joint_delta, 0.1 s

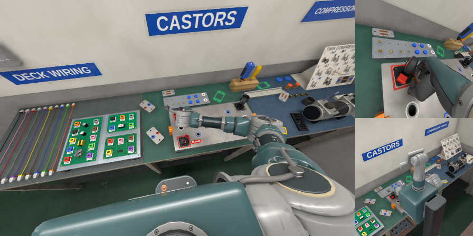R joints 40 39 -78 106 8 -83 114, 497 -116 50, 12 13 -98, 78 -62 2, 9, tips 17 30 106, 18 64 108, 7 43 74, -10 40 66, -21 39 59. Torso joints 794. Base. Head -10 60. Camera 119 -15 718, 49 -9 -87, -17 -98 0

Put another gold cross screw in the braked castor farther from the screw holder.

R517509505530520475493499t500500500i500500500m500500500r500500499l500500500 B500500500 E501500
